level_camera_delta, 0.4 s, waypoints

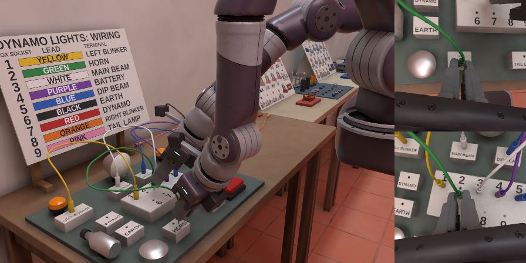R -88 379 737, -56 82 15, 27 1 96, 10. L -27 386 607, -39 82 41, 72 -1 70, 11. Base. Camera 468, 0 34 94, 100 0 0

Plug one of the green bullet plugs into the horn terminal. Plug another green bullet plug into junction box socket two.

R484504506500500502490 L488504511500500500489 B500500500
